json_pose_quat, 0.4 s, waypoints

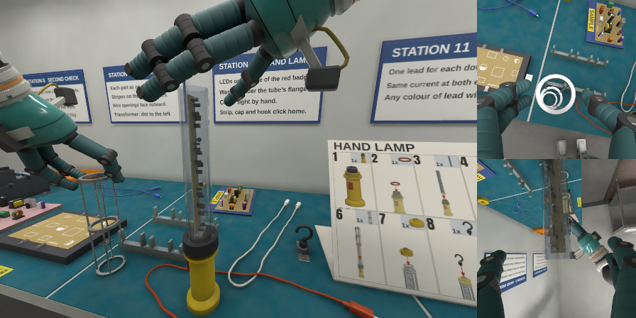R 427 42 324, 40 77 -50, -89 46 0, 126, tips 0 -76 145, 12 74 147, -12 74 147. L 493 252 191, 56 -11 -82, -8 -99 8, 63, tips 0 40 146, 12 -40 147, -12 -40 146. Base. Camera 201 -1 284, 98 -1 -20, -1 -100 0
{"right": {"position": [0.427, 0.042, 0.324], "rotation": [0.424, -0.449, 0.742, 0.260], "gripper": 0.126, "thumb": [0.000, -0.076, 0.145], "index": [0.012, 0.074, 0.147], "middle": [-0.012, 0.074, 0.147]}, "left": {"position": [0.493, 0.252, 0.191], "rotation": [0.052, 0.954, -0.027, 0.295], "gripper": 0.063, "thumb": [0.000, 0.040, 0.146], "index": [0.012, -0.040, 0.147], "middle": [-0.012, -0.040, 0.146]}, "base": [0.000, 0.000, 0.000]}

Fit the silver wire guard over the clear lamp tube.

{"right": {"position": [0.427, 0.041, 0.323], "thumb": [0.000, -0.075, 0.146], "index": [0.012, 0.073, 0.147]}, "left": {"position": [0.493, 0.252, 0.193], "rotation": [0.045, 0.960, -0.033, 0.274], "index": [0.012, -0.039, 0.147], "middle": [-0.012, -0.039, 0.146]}}
